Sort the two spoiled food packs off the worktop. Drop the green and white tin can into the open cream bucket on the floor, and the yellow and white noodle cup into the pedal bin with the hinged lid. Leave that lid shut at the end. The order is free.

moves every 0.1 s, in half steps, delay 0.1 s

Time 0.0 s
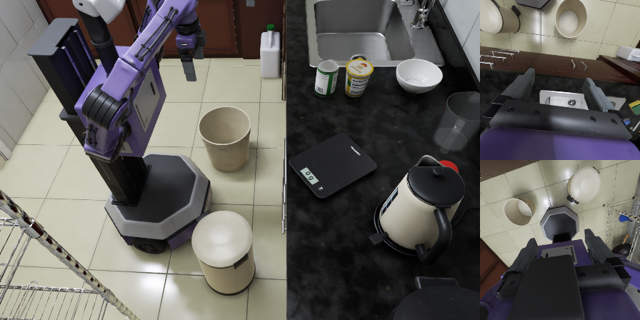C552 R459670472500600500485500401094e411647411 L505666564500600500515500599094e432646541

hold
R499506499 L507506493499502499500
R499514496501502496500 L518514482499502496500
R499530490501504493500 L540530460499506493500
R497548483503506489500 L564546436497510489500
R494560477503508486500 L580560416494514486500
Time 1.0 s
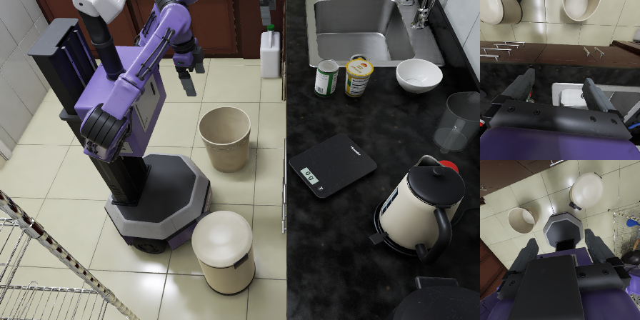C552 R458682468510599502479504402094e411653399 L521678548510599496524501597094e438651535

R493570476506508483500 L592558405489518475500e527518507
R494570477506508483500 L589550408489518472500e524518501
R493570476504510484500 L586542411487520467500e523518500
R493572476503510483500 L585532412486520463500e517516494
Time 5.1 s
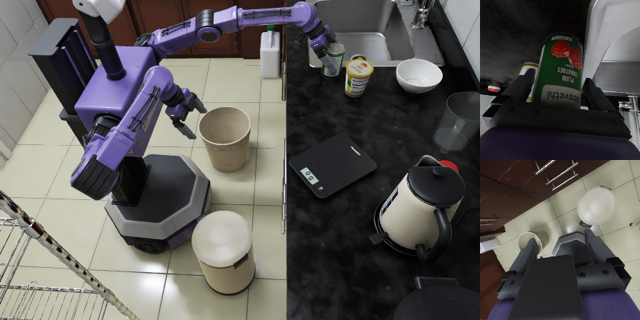C552 R455715457538592505468518407094e403672377 L581711523560575472542500591094e465679544

L500500500500500500460
L500500500500500500460
L500500500500500500490
L500500500499500499490
L500500500500500500490
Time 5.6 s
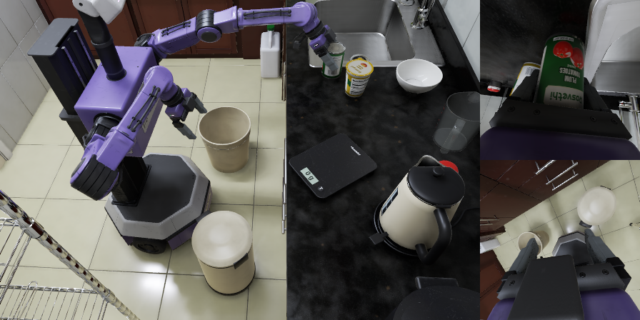C552 R455715457538592505468518407094e403672377 L581711523560575472542499591076e465679544

hold
hold
hold
hold
hold
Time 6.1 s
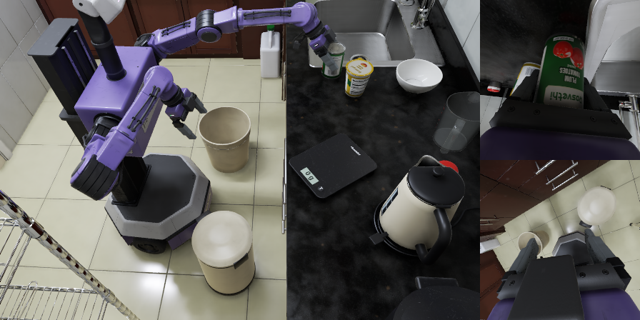C552 R455715457538592505468518407094e403672377 L581711523560575473542499591076e465679544

hold
hold
L501500501
L503502500
hold
L503502500499500499500
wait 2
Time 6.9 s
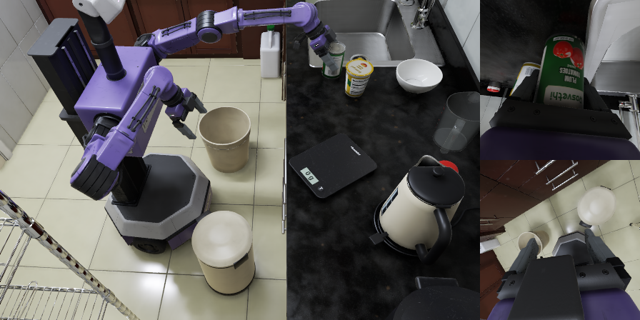C552 R455715457538592505468518407094e403672377 L581711523561575473542499591076e465680544

R500500500
hold
L499496501
L494482503
L486458509
L475424514
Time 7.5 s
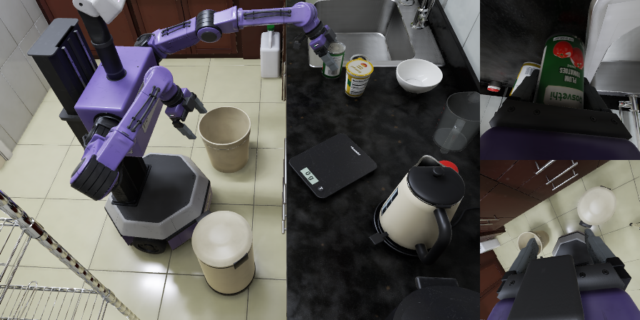C552 R455715457538592505468518407094e403672377 L581711523561575472542499591076e464679544

L462400518500500500500
L456388518
L448406518500496506500e462442496
L432436520499492513500e448434485
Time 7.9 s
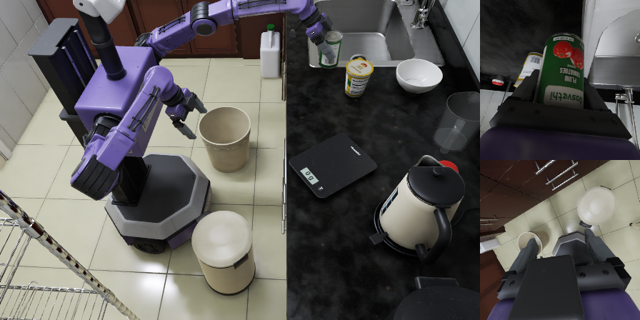C552 R455715457538592505468518407094e403672377 L577700525561574472542500591076e460671545

L410478517499484521500
L388518516499478530500
L374546516500472537500
L369564516500470540500e416442465
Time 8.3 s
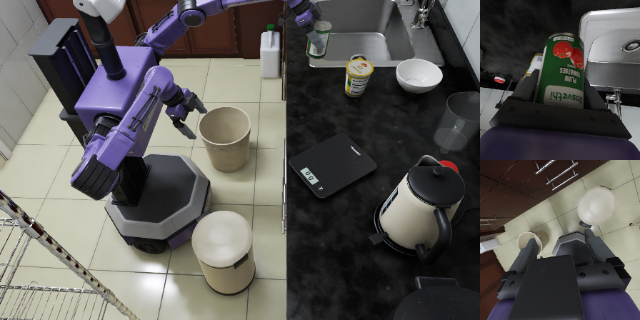C552 R455715457538592505468518407094e403672377 L564692528555579475535505593076e450659541

L369570516500470540500e422450479
L371576519499470538500e431454499
L378582520500470537500e441460506
L388588524500472534500e452468511
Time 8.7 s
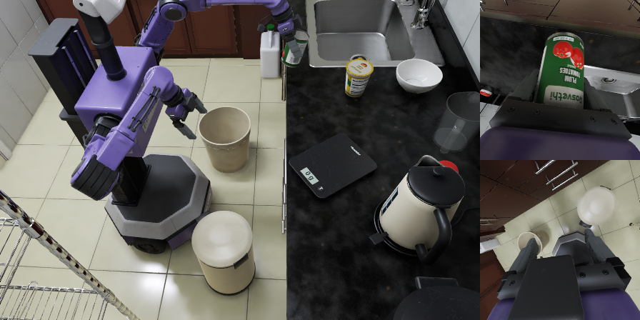C552 R455715457538592505468518407094e403672377 L544703531541590483518511598076e437650537

L400596527501472530500e462476510
L410604531501472524500e473486507
L418610537501472521500e486490511
L428616541501472518500e497496508
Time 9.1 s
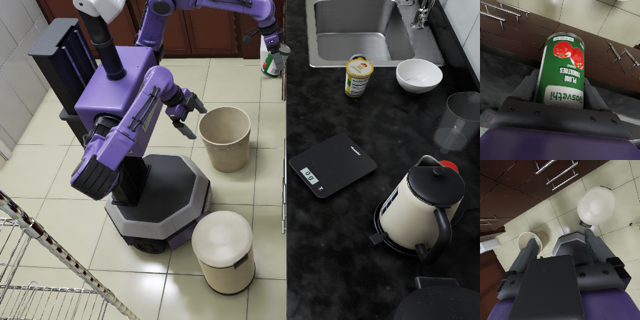C552 R455715457538592505468518407094e403672377 L527718535528595488500512599076e430645538

L436622544501474516500
L442626547503474511500
L446628548503474511500
L446626548504472510500
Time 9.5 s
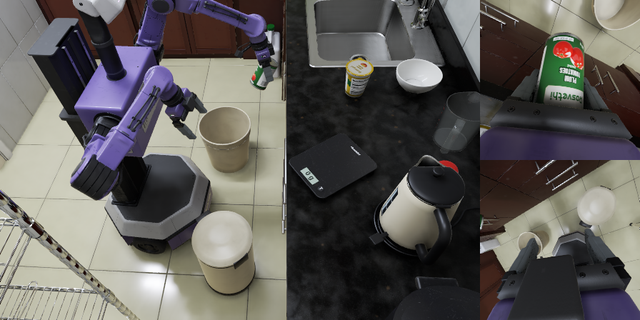C552 R455715457538592505468518407094e403672377 L516738542521598493484511598076e431645539

L446626548501472510500
L446626548501474510500
L446626548501474510500
L446628545503476511500e564544510
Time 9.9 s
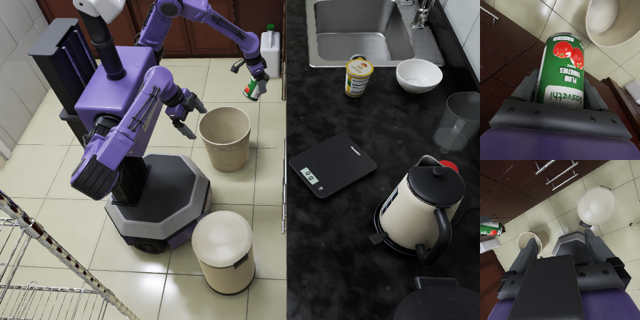C552 R455715457538592505468518407094e403672377 L508760550516599497468508594076e437649540

L446628545504476510500e568552514
L446626545503476508500e572558524
L446626545503478508500e572562538
L446626545500478508500e572570549
